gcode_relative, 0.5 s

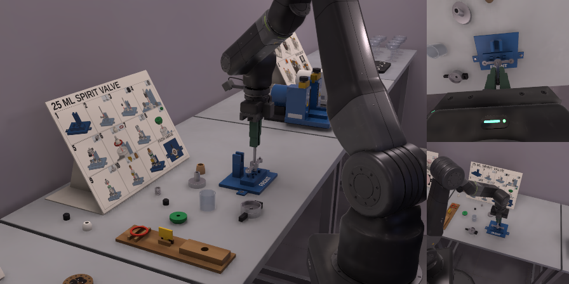R 267 -450 121, 1 -1 -100, -43 -90 0, 7. Base. Camera 350 811 578, 2 -94 -34, -100 -2 0

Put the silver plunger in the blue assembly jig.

G91 G1 X-0.1 Y0.4 Z-15.4 A0.1 B0.1 C0.5 S0.0
